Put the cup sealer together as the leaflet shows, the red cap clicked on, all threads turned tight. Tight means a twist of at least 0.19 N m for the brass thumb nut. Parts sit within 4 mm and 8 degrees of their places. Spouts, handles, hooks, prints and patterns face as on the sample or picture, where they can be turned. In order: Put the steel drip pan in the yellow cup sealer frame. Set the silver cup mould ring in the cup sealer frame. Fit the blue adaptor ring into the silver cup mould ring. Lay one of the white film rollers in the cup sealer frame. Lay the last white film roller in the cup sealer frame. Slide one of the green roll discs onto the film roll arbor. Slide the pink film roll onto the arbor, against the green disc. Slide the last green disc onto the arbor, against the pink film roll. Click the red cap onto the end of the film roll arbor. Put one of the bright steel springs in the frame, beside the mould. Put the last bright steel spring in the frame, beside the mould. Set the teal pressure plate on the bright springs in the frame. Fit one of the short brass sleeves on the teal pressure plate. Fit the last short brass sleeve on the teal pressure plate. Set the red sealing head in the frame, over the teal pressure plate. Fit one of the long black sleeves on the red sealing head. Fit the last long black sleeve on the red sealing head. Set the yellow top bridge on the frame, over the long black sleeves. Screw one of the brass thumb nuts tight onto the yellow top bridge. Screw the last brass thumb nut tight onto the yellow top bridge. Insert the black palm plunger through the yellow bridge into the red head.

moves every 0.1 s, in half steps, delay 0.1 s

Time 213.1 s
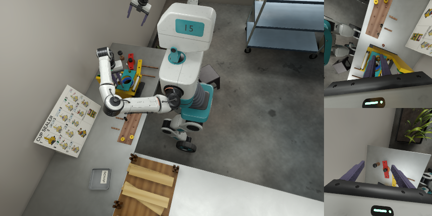C562 R427721550452587514584550477102e532677553 L407735422500600499404500474017e426679349

L491488532
L497514511
L499516501
L499506499
hold
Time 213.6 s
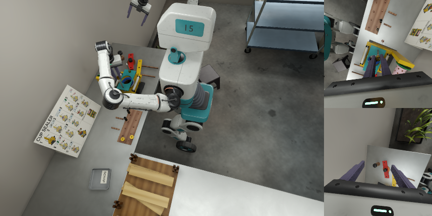C562 R427721549452587514584550477102e532677553 L406733428500600500404500474017e425677357

hold
hold
hold
hold
hold
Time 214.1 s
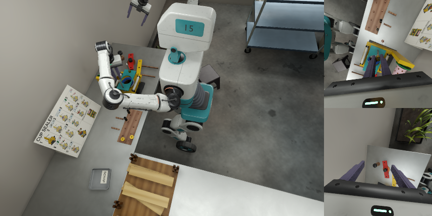C562 R427721550452587514583550477102e532677553 L406733428500600500404500474017e425677357

hold
hold
hold
hold
hold
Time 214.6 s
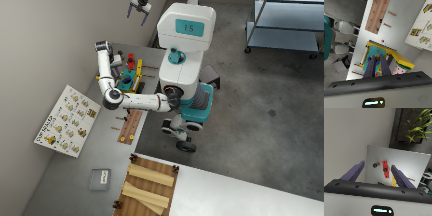C562 R427721550452587514583550477102e532677553 L406733428500600500404500474017e425677357

hold
hold
L501508499
L501516499e502500496
L500520500
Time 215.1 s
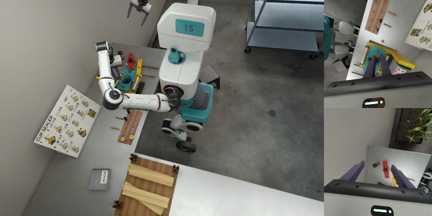C562 R427721550452587514583550477102e532677553 L406735428500600500404500474017e425677356

L501520501
L500524500
L500526500
L500534500
L500544500
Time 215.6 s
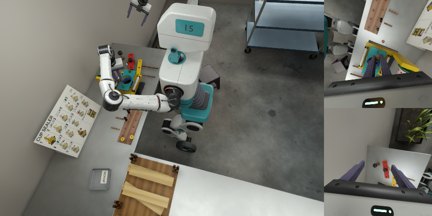C562 R427721550452587514583550477102e532677553 L406741428500600500404500474017e424679356

L500556500
L500564500
L500556500
L500542500
L500530500
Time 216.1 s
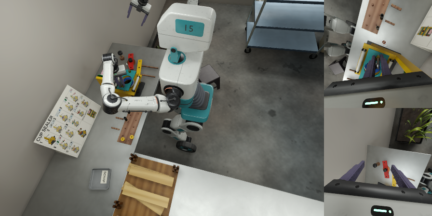C562 R427721550452587514583550477102e532677553 L406757428500600500404500474017e421686355

L500520500
L500508500
hold
hold
hold
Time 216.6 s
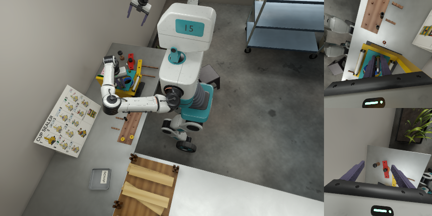C562 R427721550452587514583550477102e532677553 L406760428500600500404500474017e420687355

L500500500500500500514
hold
hold
hold
hold
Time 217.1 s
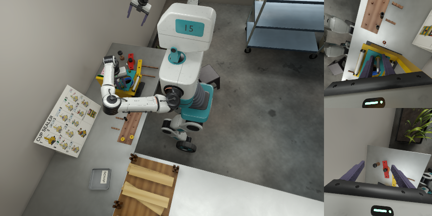C562 R427721550452587514583550477102e532677553 L406760428500600500404500474031e420687355

hold
hold
hold
hold
hold
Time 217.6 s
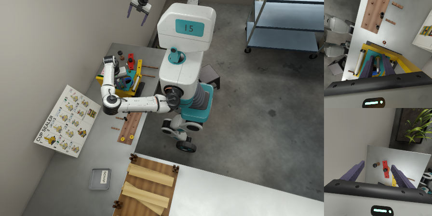C562 R427721550452587514583550477102e532677553 L406760428500600500404500474031e420687355

hold
L500488500e504490499
L500474497500502500500e509482498
L501452486500506503500
L500438470500510506500
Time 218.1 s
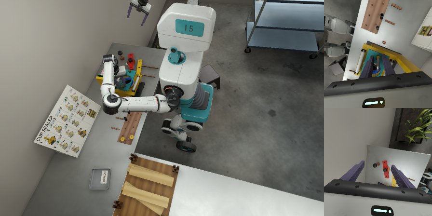C562 R427721550452587514584550477102e532677553 L406754427499600500403499476031e422684354

L500442446498520510500
L499454425494528514500
L498460415495530515500
L500462414495532515500
L498464415495532515500
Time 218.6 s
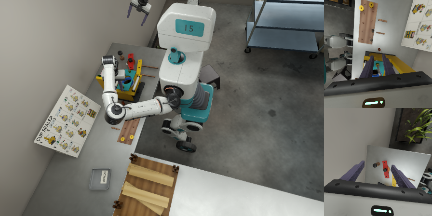C562 R427721550452587514583550477102e532677553 L405741407486599499401486501031e430682335

L495466418494530517500e544510430
L489468423492530515500e544514435
L482470427492532515500e541522441
L475472431495532515500
L469474436495530515500
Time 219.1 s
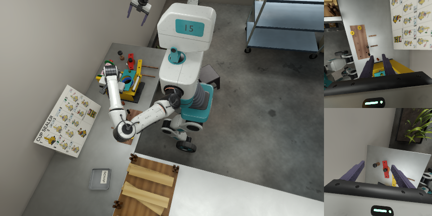C562 R427721550452587514584550477102e532677553 L402732388472596501408473528031e440686319

L460480442492530515500
L451482447494532517500
L444484451495532515500
L438486453495530515500
L432490462494530517500
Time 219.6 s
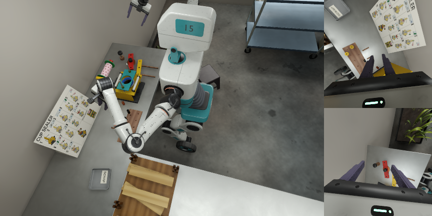C562 R427721549452587514583550477102e532677553 L387727372458590508427461557031e450697307

L433494469495528515500
L447496478497520511500
L467498487497512508500
L485498495
hold
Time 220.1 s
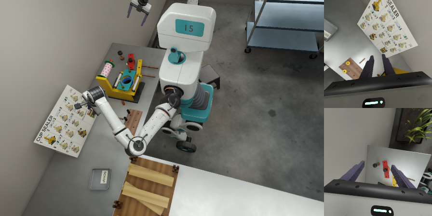C562 R427721550452587514583550477102e532677553 L376726367452587513441457569031e451700306

hold
hold
hold
hold
hold
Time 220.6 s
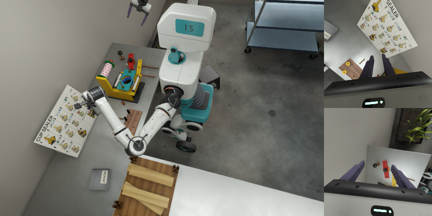C562 R427721550452587514583550477102e532677553 L375726366452587513441457569031e451700306

B501500502
B508500512
B521500529
R494502500 L497504497 B532501546
R493504498 B538502555
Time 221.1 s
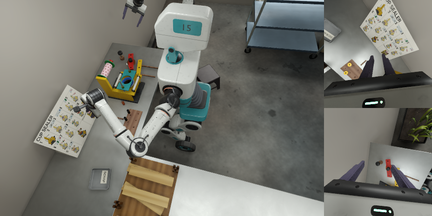C562 R410721544451587510585550483102e514677556 L373726357451586509436457564031e453701302

R497500497 B538502555
B531502546
B520501529
R504498502
R506498503 L503496503
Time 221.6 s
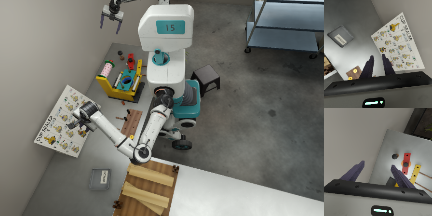C562 R379721529451587503587549496102e481677556 L370726339450587502428457554031e457701297

R506498503
hold
hold
hold
hold
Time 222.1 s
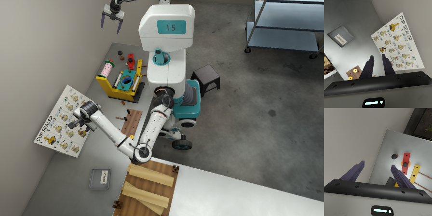C562 R381721530450587503587550495102e483677556 L370726340450587502428457554031e457701297

hold
R504512496499498496497
R510528493496494493488
R520550490492486485500
R528570486491482478479
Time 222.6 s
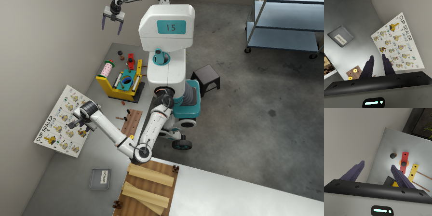C562 R383727529456590498590544499090e482680558 L370726340450587502428457554031e457701297

R532582484490480474500
R535586482487478474490
R536588480487478474500
R538588482487478474491
R538584482487478474500
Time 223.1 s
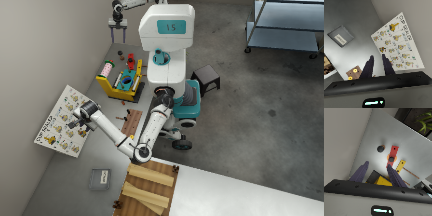C562 R392748524478596482596524512062e479685560 L370726340450587502428457554031e457701297

R536584483490478474491
R536584483490478474500
R535582482488478475495
R528574486490484480500
R520566492494490487500
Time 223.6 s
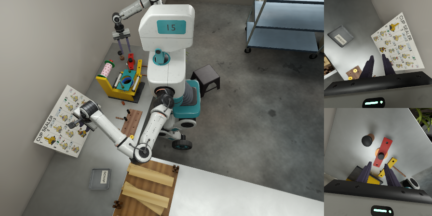C562 R402773519508595469595502532048e467690559 L370726340450587502428457554031e457701297

R510550496497494494500
R503532500
R499514501
R500504500
hold
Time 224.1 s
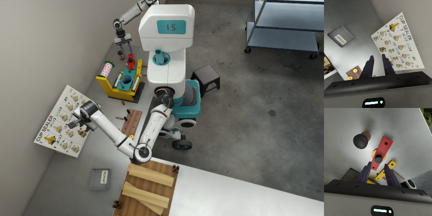C562 R404781519512594468594500534048e464691559 L370726340450587502428457554031e457701297

R500500500
R499502501
R500512500
R500526500499500499500
R501540501
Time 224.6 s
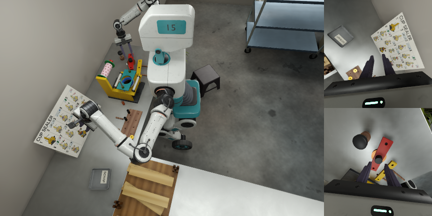C562 R404784519512594468594500534048e463692559 L370726340450587502428457554031e457701297

R500548500
R500540500
R499526501
R499512501
R500504500
